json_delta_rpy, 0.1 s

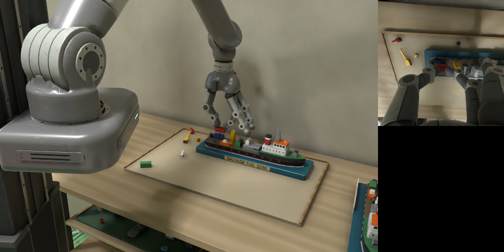R 365 485 107, 0 0 -100, 90 -44 0, 10, tips 0 -14 176, 30 97 176, 0 20 178, -30 104 173. Base. Camera 332 -660 567, -6 92 -39, 100 7 1

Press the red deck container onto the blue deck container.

{"arm": {"grip": 0.00}}
